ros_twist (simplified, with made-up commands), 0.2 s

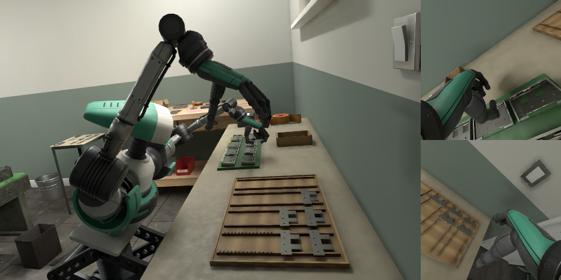R 554 -350 1174, -1 0 -100, 100 0 -1, 96, tips 15 -12 123, 21 106 124, 4 106 125, -13 107 122, -28 104 102. L 558 381 911, 3 -10 -99, -100 1 -4, 16, tips 17 -25 107, 17 -69 108, 6 -43 74, -10 -40 66, -21 -39 59. Base. Camera 622 -974 1304, -20 95 -25, 98 17 -13

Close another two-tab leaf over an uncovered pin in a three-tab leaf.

right_twist: {linear: {x: 0.000, y: 0.000, z: 0.000}, angular: {x: 0.00, y: 0.00, z: 0.00}}
right_gripper: {position: 0.096}
right_thumb: {thumb_x: 0.000, thumb_y: 0.000, thumb_z: 0.000}
right_index: {index_x: 0.000, index_y: 0.000, index_z: 0.000}
right_middle: {middle_x: 0.000, middle_y: 0.000, middle_z: 0.000}
right_ring: {ring_x: 0.000, ring_y: 0.000, ring_z: 0.000}
right_little: {little_x: 0.000, little_y: 0.000, little_z: 0.000}
left_twist: {linear: {x: 0.077, y: -0.225, z: -0.001}, angular: {x: 0.05, y: 0.02, z: 0.00}}
left_gripper: {position: 0.016}
left_thumb: {thumb_x: 0.000, thumb_y: 0.000, thumb_z: 0.000}
left_index: {index_x: 0.000, index_y: 0.000, index_z: 0.000}
left_middle: {middle_x: 0.000, middle_y: 0.000, middle_z: 0.000}
left_ring: {ring_x: 0.000, ring_y: 0.000, ring_z: 0.000}
left_little: {little_x: 0.000, little_y: 0.000, little_z: 0.000}
cmd_vel: {linear: {x: 0.000, y: 0.000}, angular: {z: 0.00}}
